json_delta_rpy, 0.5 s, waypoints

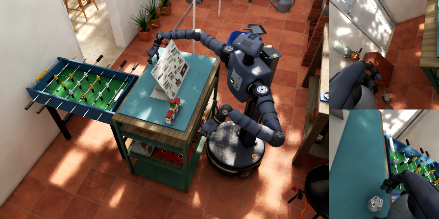R 532 -636 935, 0 0 -100, 92 38 0, 56, tips 15 11 124, 23 83 126, 6 83 125, -10 40 66, -21 39 60. L 477 300 1043, 0 0 -100, -100 0 0, 35, tips 15 -12 111, 15 -81 112, 6 -43 74, -10 -40 66, -21 -39 59. Base. Camera 954 1174 2437, -16 -63 -76, -94 33 -7

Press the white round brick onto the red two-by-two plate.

{"right": {"position": {"x": 0.7, "y": 1.9, "z": -24.0}, "grip": 0.20, "thumb": {"thumb_x": 0.0, "thumb_y": 19.2, "thumb_z": 0.1}, "index": {"index_x": 0.0, "index_y": -22.5, "index_z": 0.1}, "middle": {"middle_x": 0.0, "middle_y": -21.6, "middle_z": 0.1}, "ring": {"ring_x": -0.1, "ring_y": -0.1, "ring_z": -0.4}, "little": {"little_x": 0.3, "little_y": 0.1, "little_z": -1.5}}, "left": {"position": {"x": 0.1, "y": 0.3, "z": -0.1}, "rotation": {"roll": 0.1, "pitch": -0.4, "yaw": 0.0}, "thumb": {"thumb_x": -0.1, "thumb_y": -0.7, "thumb_z": 0.0}, "index": {"index_x": 0.0, "index_y": 0.0, "index_z": -0.1}, "middle": {"middle_x": 0.0, "middle_y": 0.4, "middle_z": -0.7}, "ring": {"ring_x": -0.1, "ring_y": -0.1, "ring_z": -0.6}, "little": {"little_x": 0.2, "little_y": 0.0, "little_z": 0.0}}}
